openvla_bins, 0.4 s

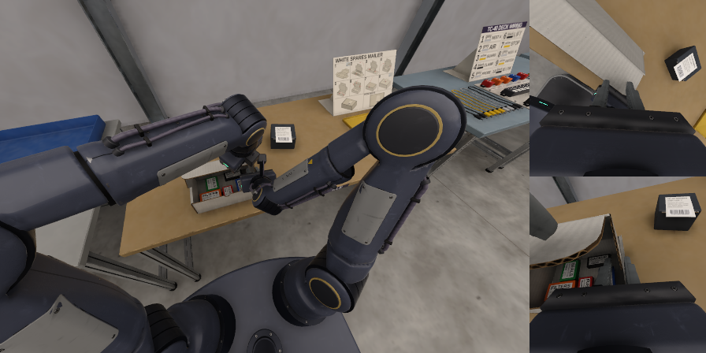R -46 -21 657, -26 -36 90, 96 -17 21, 22. L -70 -44 527, -13 24 96, 61 -75 27, 30. Base. Head -18 52. Camera 622, 0 -61 -79

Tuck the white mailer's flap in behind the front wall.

153 133 99 120 125 124 51 128 128 128 128 128 128 70 128 128 128 128 128
